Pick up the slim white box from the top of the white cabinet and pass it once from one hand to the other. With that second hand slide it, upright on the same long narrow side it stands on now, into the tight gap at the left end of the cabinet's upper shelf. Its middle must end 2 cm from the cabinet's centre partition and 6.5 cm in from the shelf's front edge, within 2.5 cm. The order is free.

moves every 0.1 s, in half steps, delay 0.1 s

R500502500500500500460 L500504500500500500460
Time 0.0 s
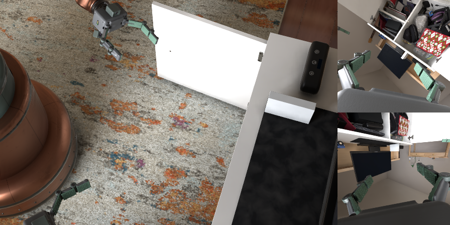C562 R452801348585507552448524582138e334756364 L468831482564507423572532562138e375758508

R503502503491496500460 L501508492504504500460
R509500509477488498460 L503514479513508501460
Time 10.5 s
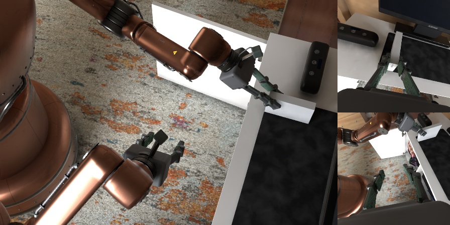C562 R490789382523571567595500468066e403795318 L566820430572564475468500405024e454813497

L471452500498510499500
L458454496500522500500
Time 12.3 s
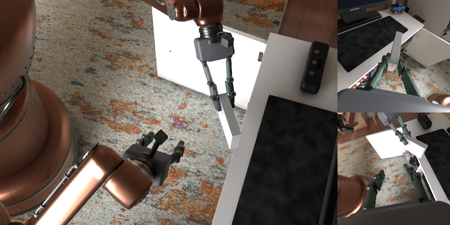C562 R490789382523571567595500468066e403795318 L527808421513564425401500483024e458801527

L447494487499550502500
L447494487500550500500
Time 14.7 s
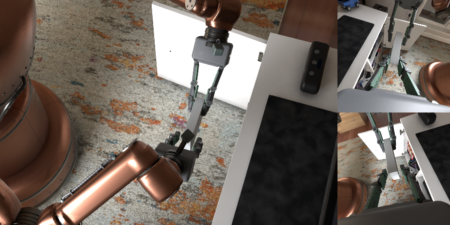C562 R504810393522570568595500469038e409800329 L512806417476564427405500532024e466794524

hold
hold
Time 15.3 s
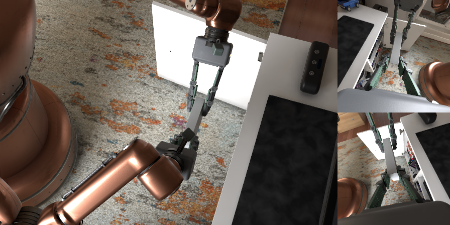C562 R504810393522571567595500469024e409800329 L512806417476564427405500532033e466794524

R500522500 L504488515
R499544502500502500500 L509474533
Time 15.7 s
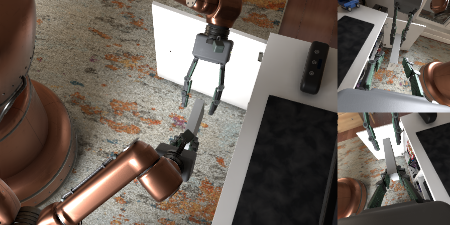C562 R504814394523570567595500468024e407802329 L513803420476564427405500532066e466792527

R498574505491540505500e456548524 L527458585504476500500
R497570507489546504500 L524478581506466501500
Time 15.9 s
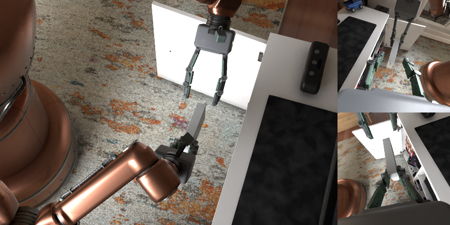C562 R504820394527572564592501460024e403806331 L515799427479565427404500528066e466790532

R497564507489548504500 L520496573507460499500
R497562507490548507500 L519502568507456499500
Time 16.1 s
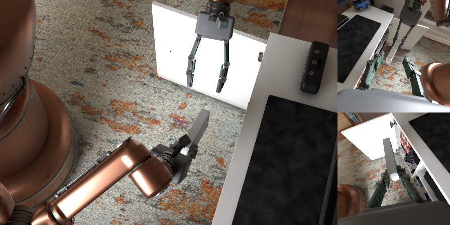C562 R504826394534575557585500448024e399811334 L517797434486566426402500518066e462789538

R497560507490548507500 L518502566507456499500e457500555
R497564507492548507500 L517504563507458499500e461500548
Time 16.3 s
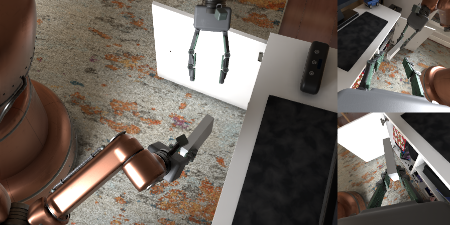C562 R503831395540577550577500437024e396814337 L519797439496568427400500505066e458790543

R499564508492548507500 L516504551506466501500
R498564505495548506500 L511504538504474500500
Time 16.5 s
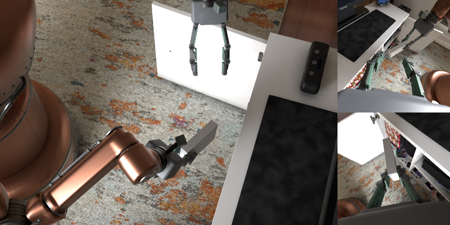C562 R503835395544579544570500429024e395816339 L520797443503569428400500496066e456790545

R499564506496548505500 L507502523502484501500
R500564504498548504500 L502502510502492501500
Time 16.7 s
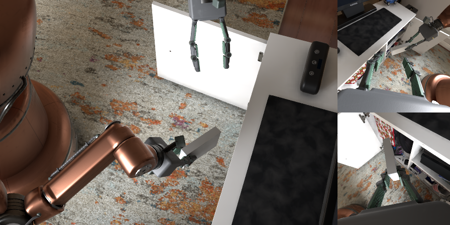C562 R503841396547580536560500420024e393819344 L522798447509570429401500487066e454790548

R502566505500548500500
R503566503502548496500
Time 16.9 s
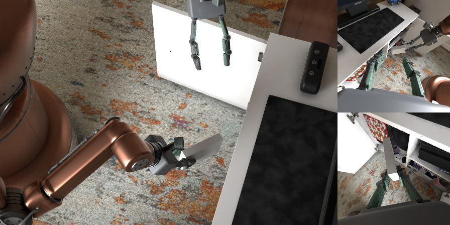C562 R504847396552581527545501411024e389823352 L522798448512570430401500484066e453790548

R505566504501548494500
R505564502502548490500
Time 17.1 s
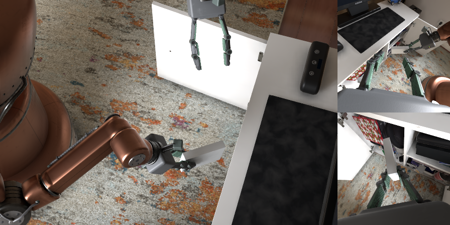C562 R504851397554581521536501407024e387825355 L522798448512571430401500484066e453790548

R507564503501548489500
R508566501501548487500
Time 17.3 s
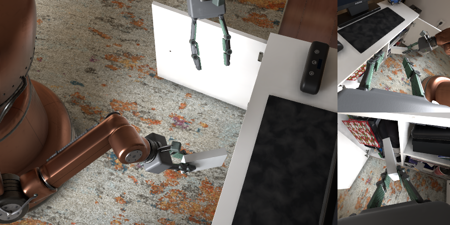C562 R504856397558580514522501403024e384827361 L522798448512571430401500484066e453790548

R508566501500548487500
R506566501500548487500
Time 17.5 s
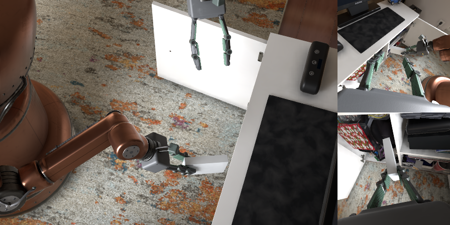C562 R505863397563578503505500400024e380829372 L522798448511571430401500484066e453790548

R506564501500548487500
R506562501500546487500
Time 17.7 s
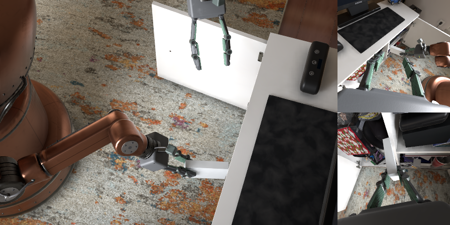C562 R506868397566575494491500400024e378830379 L522798448511571430401500484066e453790548

R506552501499538488500
R504540502497528492500
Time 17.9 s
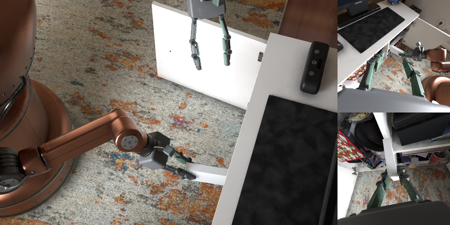C562 R506872397567573487481501402024e378830382 L522798448511571430401500484066e453790548

R502524501498516495500
R502512501499508497500
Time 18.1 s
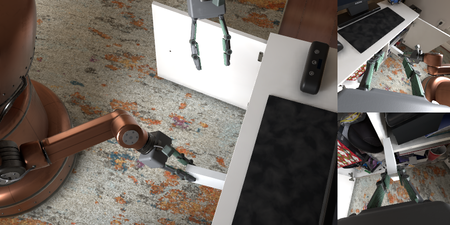C562 R507876397567571480472500404024e378830387 L522798448511571430401500484066e453790548

hold
hold
